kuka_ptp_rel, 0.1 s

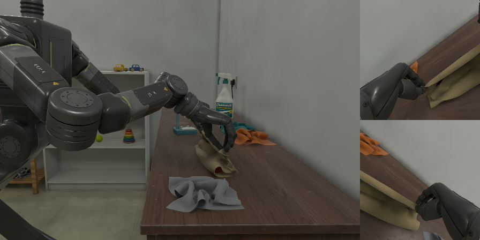R joints 58 38 -63 101 22 -65 57, 592 -149 877, 26 2 -97, 96 7 26, 0, tips 16 42 122, 20 57 125, 4 56 124, -13 52 122, -28 54 109. L joints 43 19 -46 103 3 -83 49, 568 86 878, 26 1 -97, -97 -4 -26, 0, tips 14 -37 125, 22 -50 125, 4 -50 125, -12 -47 122, -27 -49 110. Torso joints 276. Base. Camera 429 -964 1108, 5 98 -18, 100 -4 1

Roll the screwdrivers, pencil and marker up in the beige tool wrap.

R: PTP_REL {A1 -1.06, A2 0.38, A3 -0.05, A4 1.01, A5 -2.30, A6 0.45, A7 1.17}
L: PTP_REL {A1 -1.06, A2 0.37, A3 -0.46, A4 0.98, A5 -1.91, A6 0.72, A7 1.02}
